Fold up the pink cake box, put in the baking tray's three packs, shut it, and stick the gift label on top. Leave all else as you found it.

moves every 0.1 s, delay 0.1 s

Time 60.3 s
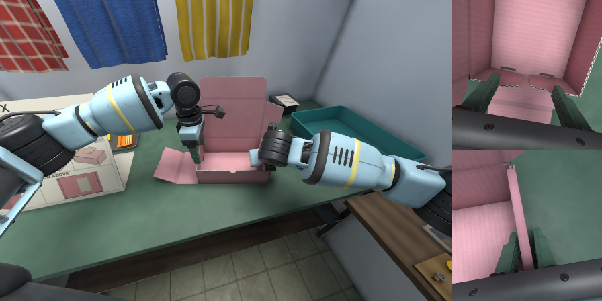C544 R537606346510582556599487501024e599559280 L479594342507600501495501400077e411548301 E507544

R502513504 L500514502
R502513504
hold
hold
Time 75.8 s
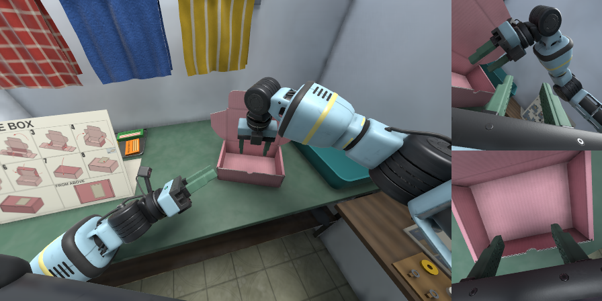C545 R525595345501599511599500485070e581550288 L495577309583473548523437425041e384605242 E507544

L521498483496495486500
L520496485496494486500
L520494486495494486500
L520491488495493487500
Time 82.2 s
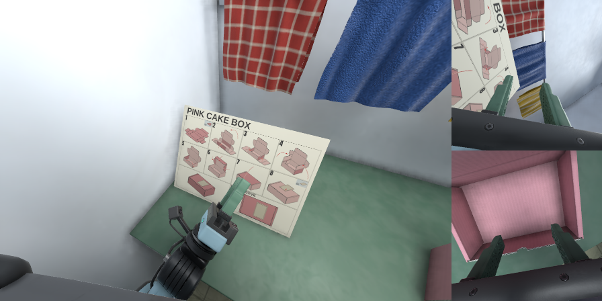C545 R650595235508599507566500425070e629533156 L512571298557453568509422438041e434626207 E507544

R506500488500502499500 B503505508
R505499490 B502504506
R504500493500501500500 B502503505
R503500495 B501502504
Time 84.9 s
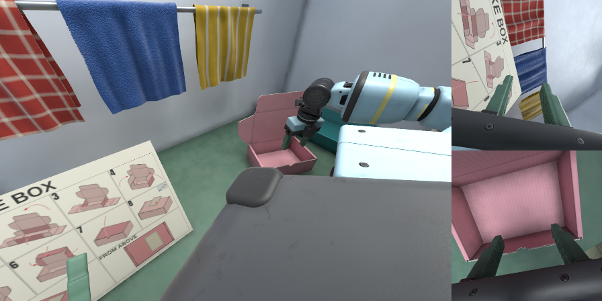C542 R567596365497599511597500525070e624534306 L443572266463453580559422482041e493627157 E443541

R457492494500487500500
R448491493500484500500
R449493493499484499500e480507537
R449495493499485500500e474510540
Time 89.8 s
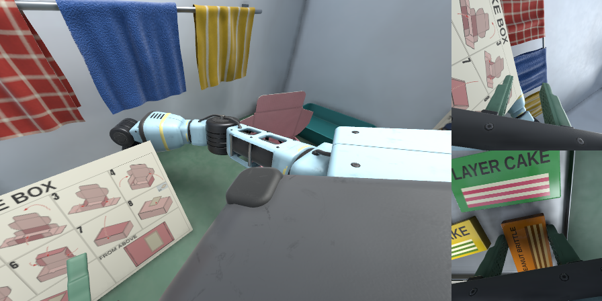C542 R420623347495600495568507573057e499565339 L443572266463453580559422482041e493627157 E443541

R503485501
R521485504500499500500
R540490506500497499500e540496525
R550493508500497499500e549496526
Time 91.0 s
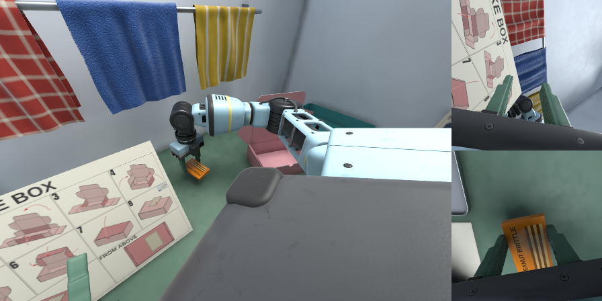C542 R469610352497600499563503578057e546559356 L443572266463453580559422482041e492627157 E443541

R550488499500502497500
R550488498501503498500
R550487498501505499500
R550487499500507499500
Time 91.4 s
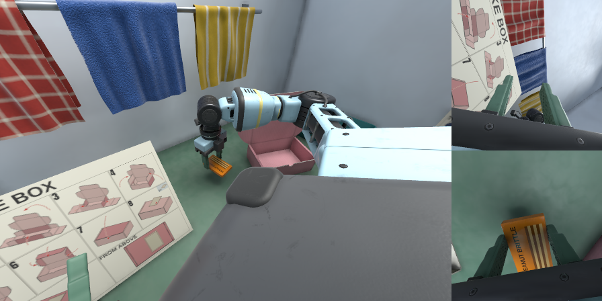C542 R491605352499600501565500576057e566553355 L443572266463453580559422482041e493627157 E443541

R550488501500510499500
R550491503499512500500
R549492507499514500500
R548494513500516500500e542483472
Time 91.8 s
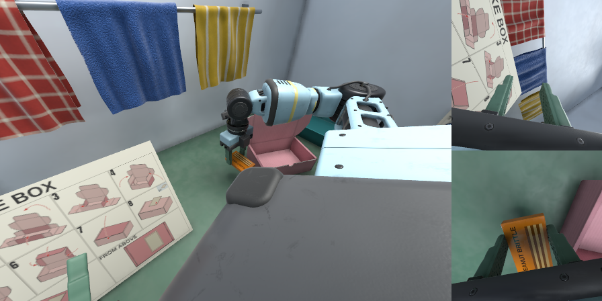C542 R513601353499600500576500565057e587545347 L443572266463453580559422482041e492627157 E443541

R548497517500517499500e536487472
R546500521500518499500e531488473
R545502524500518499500e526489475
R543504526500517500500e521493478
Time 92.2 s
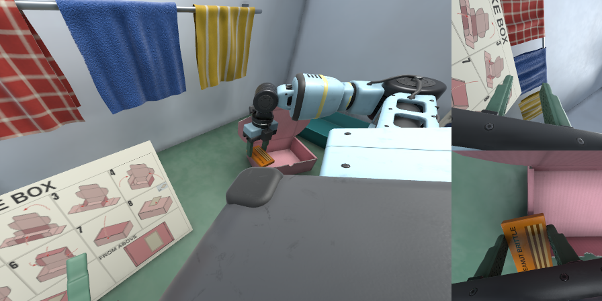C542 R533600361500600500590500543057e604538335 L444572266463453580559422482041e492627157 E443541

R539504526500515500500
R525502517500510500500
hold
hold
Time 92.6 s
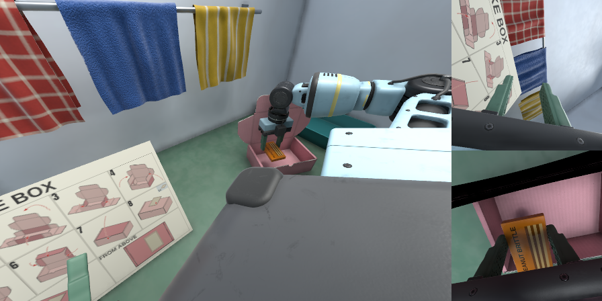C542 R546601370499600500597501525057e610535328 L443572266463453580559422482041e492627157 E443541

hold
hold
R500500500
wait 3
R500517500500499500500
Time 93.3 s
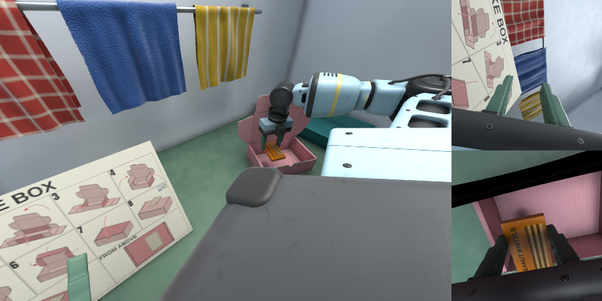C542 R546601370500600500597500526057e610535328 L443572266463453580559422482041e493627157 E443541

R499535501
R499542502500499500500
R500539503
R501529502
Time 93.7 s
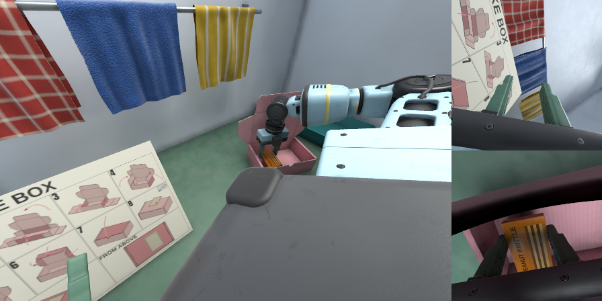C542 R546615370500600500596500527057e608536331 L443572266463453580559422482041e493627157 E443541

R501518500
R500509499
R500505500500500500512
hold
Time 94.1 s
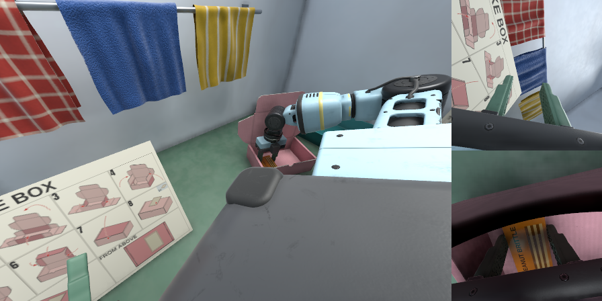C542 R546623371499600500596501527058e606537333 L443572266463453580559422482041e493627157 E443541

R500501500
hold
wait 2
R500479499e507500493
R500458498e511498488
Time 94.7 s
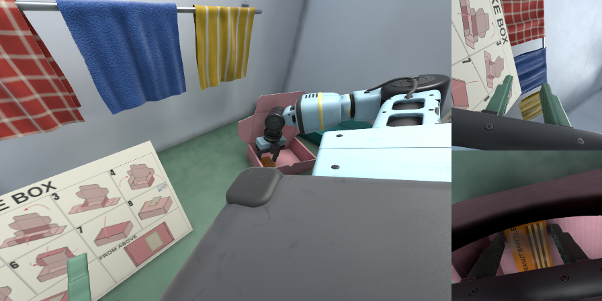C542 R546623371499600500596500527069e606537333 L443572266463453580559422482041e493627157 E443541

R500450497500499500500e510496488
R496454495500498500500
R481467488500493500500
R466481481500488500500
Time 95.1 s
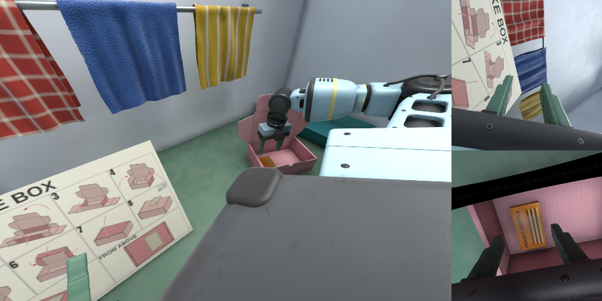C542 R545604369499600501596501528069e610535329 L443572266463453580559422482041e492627157 E443541

R457492478500485500500
R456496478501484500500
R455499478501483500500
R454500479501482501503
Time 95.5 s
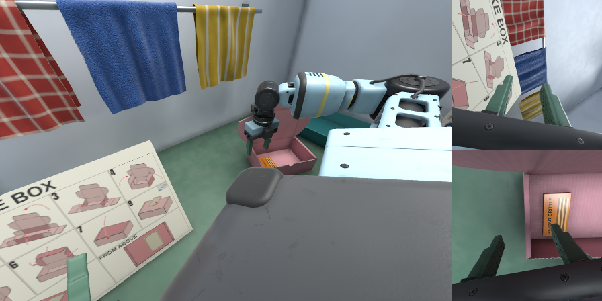C542 R529598360499600502588500547069e603538336 L444572266463453580559422482041e493627157 E443541

R453503481502482502500
R453505483503481503504
R453508485503480503500
R452510487503480504506
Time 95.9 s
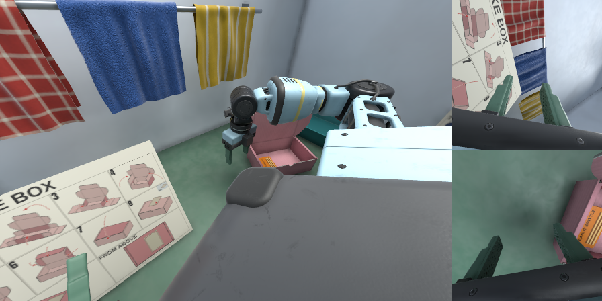C542 R509599352496600504572500569076e588544347 L444572266463453580559422482041e493627157 E443541

R452513491503480505500e463515515
R452515494503479506505e463513512
R452517497504478507500e465513509
R452519500504478507504e468515507
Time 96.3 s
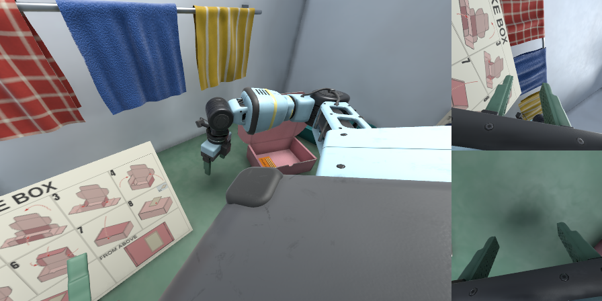C542 R488605347488599507548500588087e571552354 L443572266463453580559422482041e493627157 E443541

R453519503503479507500e469513505
R453519505503479507500
R452517507503479508500
R452516509502479507500
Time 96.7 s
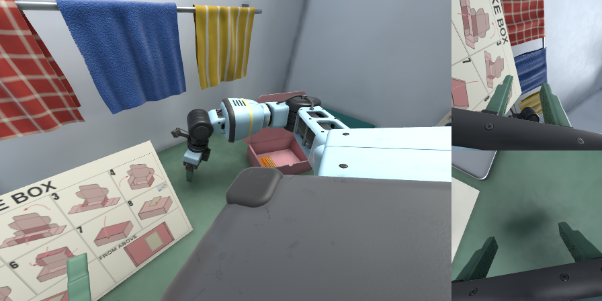C542 R467613348476597506517498599091e557557356 L443572266463453580559422482041e493627157 E443541

R452513509502479506500
R452511509502479506500
R452508509501480505500
R451506509500481505500e458506493
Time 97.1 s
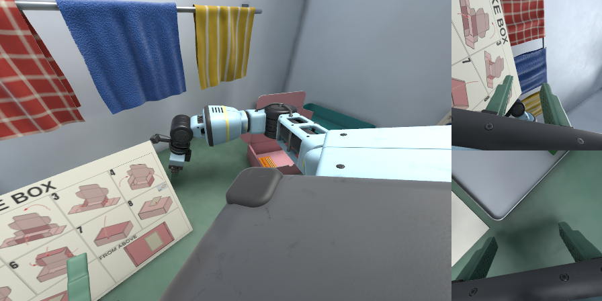C542 R446619351467594499485496599091e542563355 L443572266463453580559422482041e493627157 E443541

R450503507500481504500
R451501507501481503500
R453498506501482503500
R456497505501484502500
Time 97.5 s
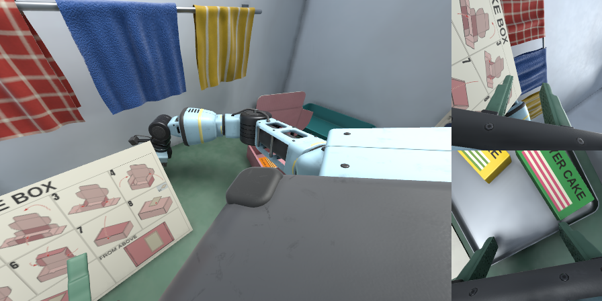C542 R425620354464592489458494590091e521566351 L443572266463453580559422482041e493627157 E443541

R471498503501489501500
R488499501
hold
hold
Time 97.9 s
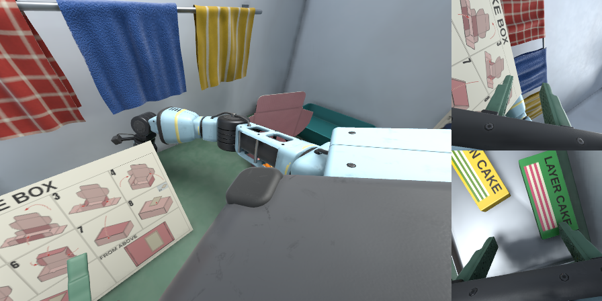C542 R412619354464592484443493582091e507566344 L443572266463453580559422482041e493627158 E443541

hold
hold
R501496501
R499491501499500500504
R488492501499497502500
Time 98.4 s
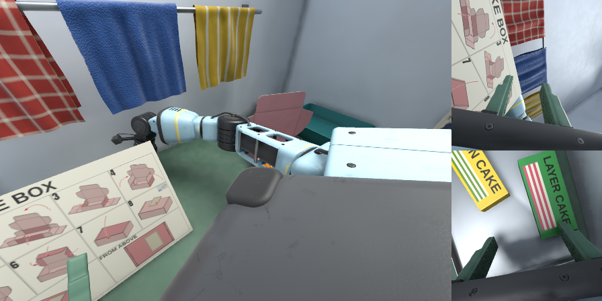C542 R413619355464592484444492582091e507565344 L443572266463453580559422482041e493627157 E443541

R477497499499494503503
R475503498498494503500
R479504498498495503500
R489503499
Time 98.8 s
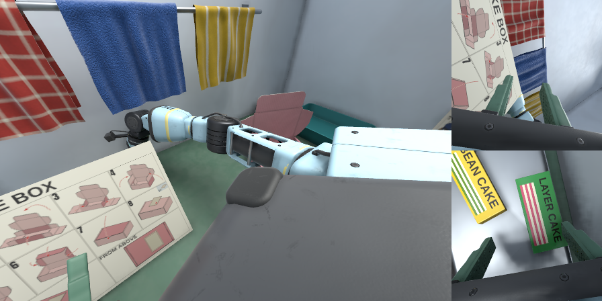C542 R405617354462590479439492579098e498564339 L443572266463453580559422482041e493627157 E443541

hold
hold
R499505502501500500500
R499509503
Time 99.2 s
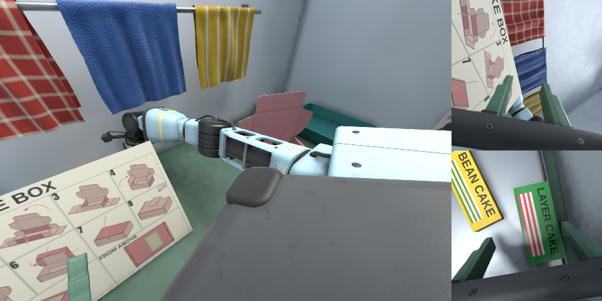C542 R402618354461589478437492577098e494564335 L443572266463453580559422482041e493627157 E443541

R499508502
R500505501
hold
hold
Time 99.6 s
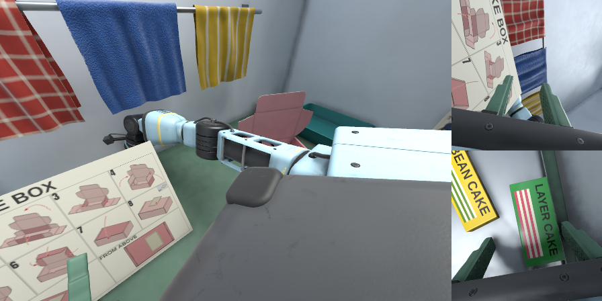C542 R402621355461590478437491577098e492565334 L443572266463453580559422482041e493627157 E443541

hold
R500500500500500500483
hold
hold
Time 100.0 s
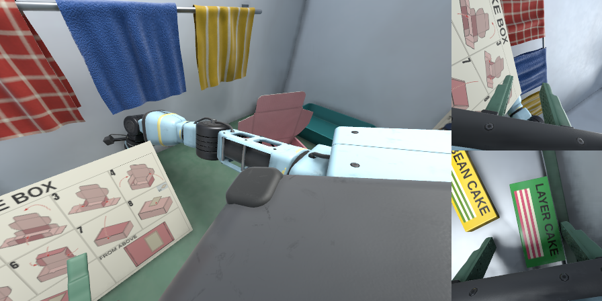C542 R402621355461590478437491577090e493565334 L443572266463453580559422482041e493627157 E443541

hold
R500499499500500500481
hold
hold
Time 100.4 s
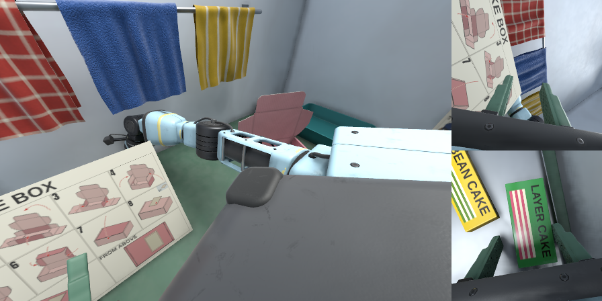C542 R402621355461590478437491577067e493565334 L443572266463453580559422482041e493627157 E443541

R501500500
R501501500
R500503500499500499500
R500504500
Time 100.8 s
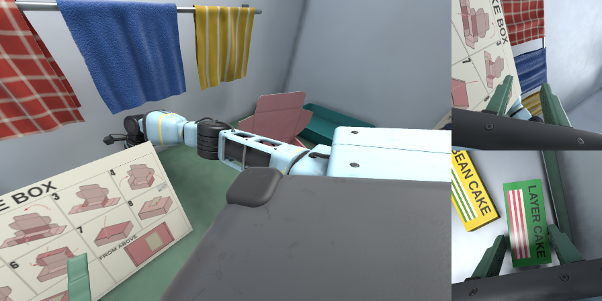C542 R402621355461590478437491577062e493565334 L443572266463453580559422482041e493627157 E443541

hold
hold
hold
R500500500500500500460
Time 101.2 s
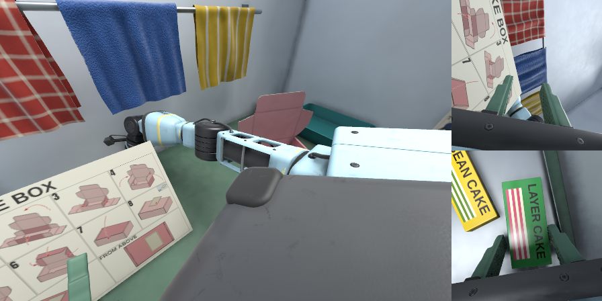C542 R402622355462590478437493577062e492565333 L443572266463453580559422482041e493627157 E443541

R500500500500500500460
R500500500500500500460
R500500500500500500490
R500500500500500500490
R500500500500500500490
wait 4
R500490500
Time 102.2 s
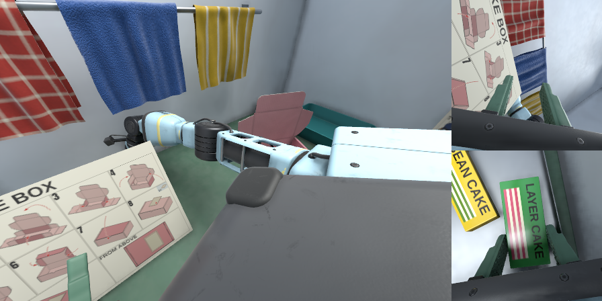C542 R402622355462590477437493577056e492565333 L443572266463453580559422482041e493627157 E443541

R501483500
R510485499500503500500
R520493497500507500500e537503528
R525497497500508500500e541504527
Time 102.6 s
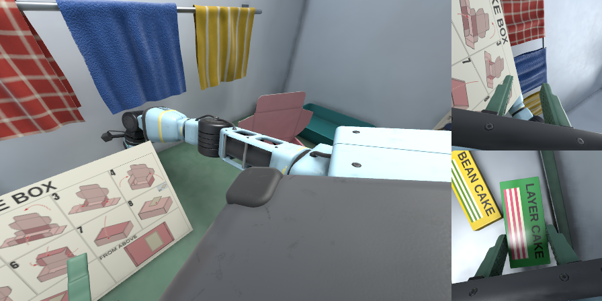C542 R404617354462590479438493578056e496564337 L443572266463453580559422482041e493627157 E443541

R526496496500508500500e538502522
R532496495500510500500e544500522
R541495495500512501500
R547494495500513501500
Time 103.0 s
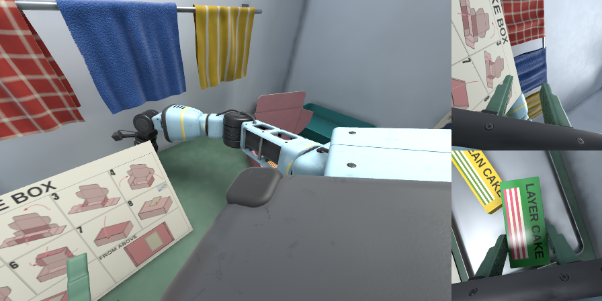C542 R416615353459590485450492586056e514565348 L444572266463453580559422482041e493627157 E443541

R550493496500513500500
R550493496500513500500
R551493497500512500500
R551492498500511500500
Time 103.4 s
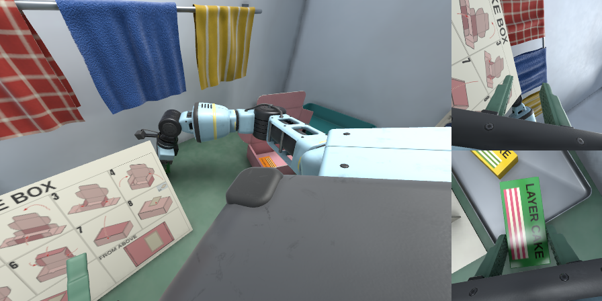C542 R437613351456590494468490594056e538563355 L443572266463453580559422482041e492627157 E443541

R551492499500510500500e550485501
R551492500500510500500e550481498
R551492501499509500500
R551491502499508500500
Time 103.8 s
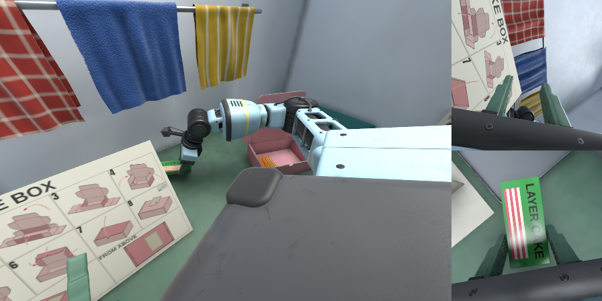C542 R459609351456590502484490598056e560557356 L444572266463453580559422482041e492627157 E443541

R551491503499507499500
R550491503499507499500
R550490504498508499500
R551490504497509499500
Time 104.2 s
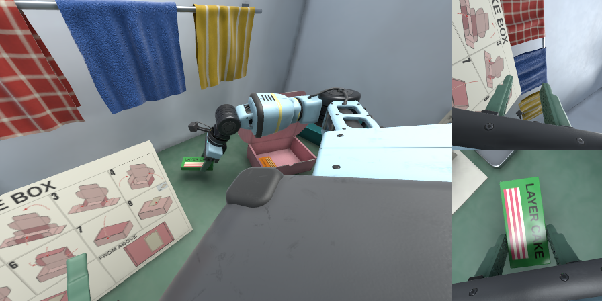C542 R481606352457590506495491599056e582548350 L444572266463453580559422482041e492627157 E443541

R551490503496509499500
R551490503496511498500
R551490503495514498500
R551490502495517498500e535479462
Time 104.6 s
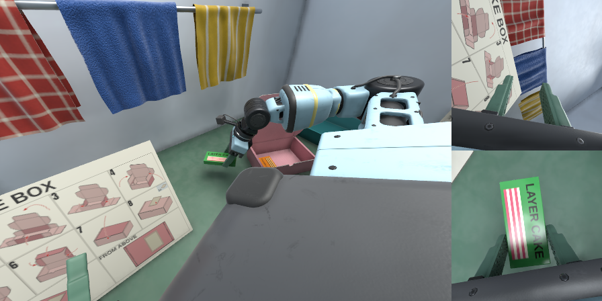C542 R503602354459591508510496599056e600537338 L444572266463453580559422482041e492627157 E443541

R552490502495519498500e533483459
R552492502495522498500e529484458
R552493503495524499500e525483456
R552494505496526499500e521484456
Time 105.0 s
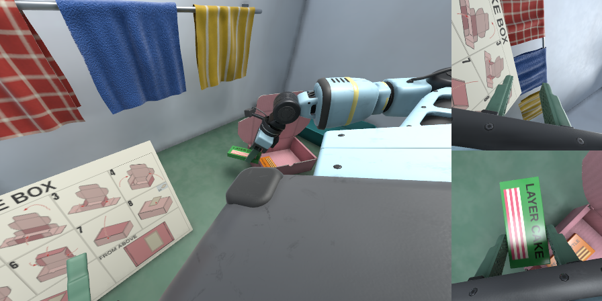C542 R526598355464593512537503593056e615529321 L443572266463453580559422482041e492627157 E443541

R552496507498528499500e517485457
R552499510501530499500e513488460
R551502513503531498500e509489466
R549505519506531496500e503491479
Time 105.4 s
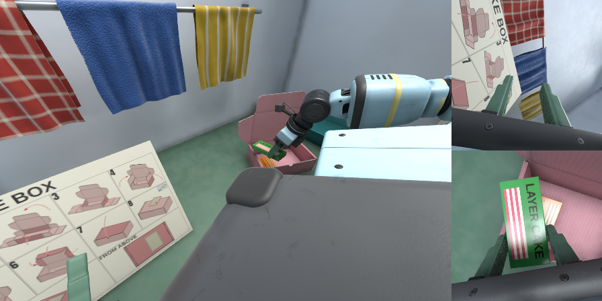C542 R548596358472593522572505569056e623523302 L443572266463453580559422482041e492627157 E443541

R546509525508530493500e500493493
R531507520507521494500
R513503509504508497500
hold
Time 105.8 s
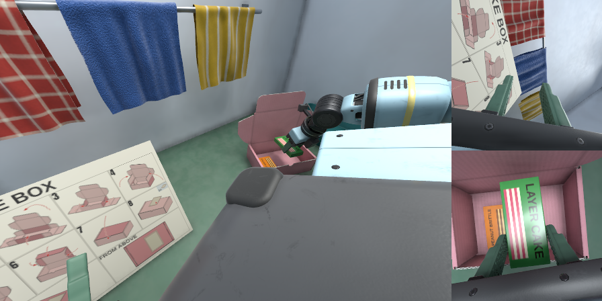C542 R566599367491592538594495535056e624520297 L443572266463453580559422482041e492627157 E443541

hold
R500519502500501500500
R500537505500502500500
R499543506e498520522
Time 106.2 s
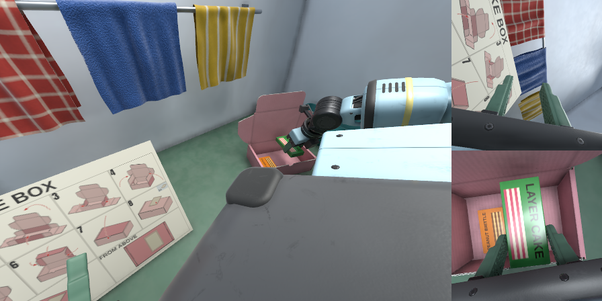C542 R567602367492591540594494533056e624521298 L443572266463453580559422482041e493627158 E443541

R499539505e498521520
R499528503e498515514
R499517502
R500510501
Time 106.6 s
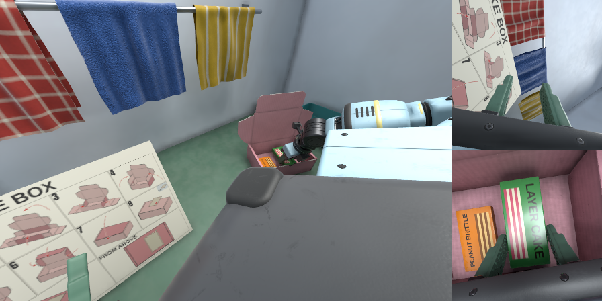C542 R567619370493591540595494532056e622529307 L443572266463453580559422482041e492627157 E443541

R500506500500500500512
R500503500
R500501500
hold
